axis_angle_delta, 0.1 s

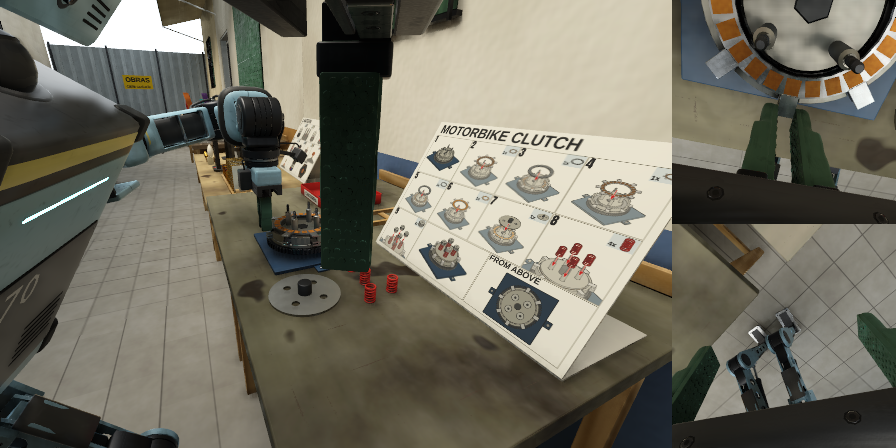R 398 -338 253, 0 0 -100, -35 -94 0, 110. L 381 227 68, -1 0 -100, 21 -98 0, 12. Base. Camera 389 -398 307, 21 91 -36, 98 -22 1

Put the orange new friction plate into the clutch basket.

right position: 0.0 0.0 0.0
left position: 0.0 0.0 -0.2; gripper: 0.0
